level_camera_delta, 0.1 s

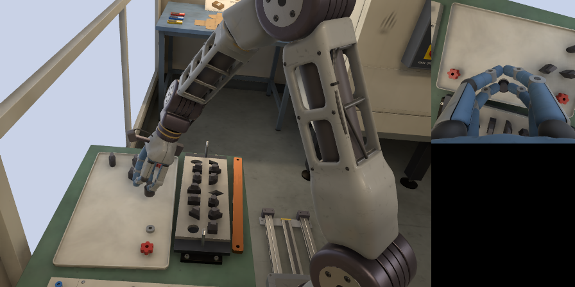R -128 597 682, -37 92 -10, -28 -1 96, 0, tips 18 -6 146, 18 7 146, -18 15 146, -18 -14 146. Base. Camera 1518, 6 56 83, 100 -10 0

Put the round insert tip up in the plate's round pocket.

R546500465500487500500t500502499i500497498m500495498r500505498 B500500500
